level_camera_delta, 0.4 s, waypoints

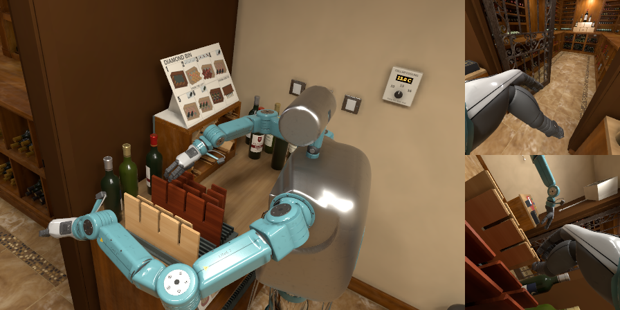R -148 787 1089, -54 84 -7, -47 -36 -80, 18, tips 15 30 125, 21 63 126, 4 63 125. L -420 799 799, -19 75 63, 97 3 25, 96, tips 16 9 124, 21 -100 126, 4 -103 126. Base. Camera 1053, 5 52 85, 100 -10 0

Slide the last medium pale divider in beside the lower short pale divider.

R491511404489490453501t500500500i500500500m500500500 L500500500500500500501t500501501i500498499m500500500 B500500500
